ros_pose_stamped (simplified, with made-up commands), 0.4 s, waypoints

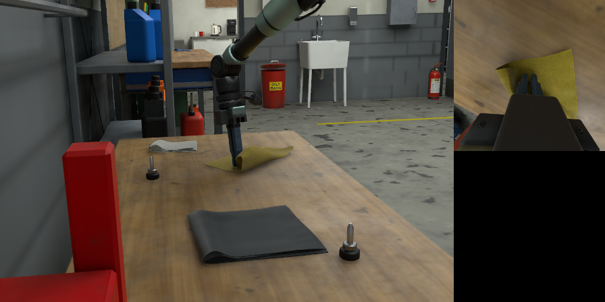R 382 -31 766, 1 21 -98, -3 -98 -21, 7. Camera 1037 1028 1104, -49 -84 -24, -86 51 -3
pose: {position: {x: 0.3822, y: -0.0313, z: 0.7661}, orientation: {x: -0.994, y: 0.016, z: -0.003, w: 0.106}}
gripper: {position: 0.0073}

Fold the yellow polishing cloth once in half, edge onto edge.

pose: {position: {x: 0.3816, y: -0.0187, z: 0.7637}, orientation: {x: -0.998, y: 0.017, z: -0.003, w: 0.052}}
gripper: {position: 0.0361}
